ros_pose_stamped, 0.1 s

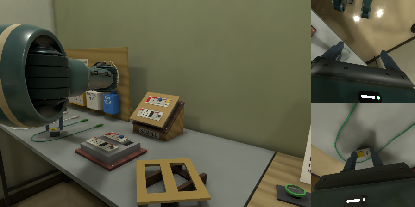R 512 -10 819, 0 1 -100, 30 -95 -1, 41. L 296 148 1028, 0 0 -100, 0 100 0, 110. Base. Camera -327 -431 1116, 97 -1 -22, -1 -100 0
right_pose: {position: {x: 0.5117, y: -0.0105, z: 0.8189}, orientation: {x: -0.988, y: -0.151, z: -0.001, w: 0.003}}
right_gripper: {position: 0.0410}
left_pose: {position: {x: 0.2956, y: 0.1485, z: 1.0283}, orientation: {x: 0.000, y: -1.000, z: 0.000, w: 0.002}}
left_gripper: {position: 0.1100}
base: {forward: 0.0000, left: 0.0000, turn_left: 0.000}

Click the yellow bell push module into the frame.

right_pose: {position: {x: 0.5101, y: -0.0130, z: 0.8369}, orientation: {x: -0.992, y: -0.125, z: -0.001, w: 0.003}}
right_gripper: {position: 0.0310}
left_pose: {position: {x: 0.2957, y: 0.1484, z: 1.0283}, orientation: {x: 0.000, y: -1.000, z: 0.000, w: 0.002}}
base: {forward: 0.0000, left: 0.0001, turn_left: 0.000}
